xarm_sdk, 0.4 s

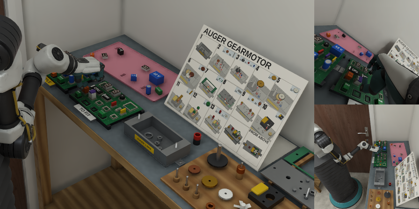R 495 -323 77, 22 -24 -95, 63 -71 32, 18, tips 17 24 106, 17 71 108, 6 43 74, -10 40 66, -21 39 59. Base. Camera -955 -534 1039, 81 0 -58, 4 -100 6
arm.set_servo_cartesian([495.4, -323.0, 76.8, 161.4, -0.4, 41.4])
arm.set_gripper_position(163)
arm.move_thumb(17.3, 23.5, 106.5)
arm.move_index(17.1, 70.6, 108.1)
arm.move_middle(6.4, 43.2, 74.1)
arm.move_ring(-9.8, 40.1, 66.1)
arm.move_little(-21.4, 38.7, 59.4)
base.move(0.0, 0.0, 0.0)

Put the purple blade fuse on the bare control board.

arm.set_servo_cartesian([495.3, -322.9, 76.6, 161.4, -0.3, 41.4])
arm.set_gripper_position(594)
arm.move_thumb(17.8, -11.4, 123.1)
arm.move_index(14.9, 102.7, 124.8)
arm.move_middle(6.4, 43.3, 74.2)
arm.move_ring(-9.8, 40.1, 65.5)
arm.move_little(-21.1, 38.6, 58.9)
base.move(0.0, 0.1, 0.0)
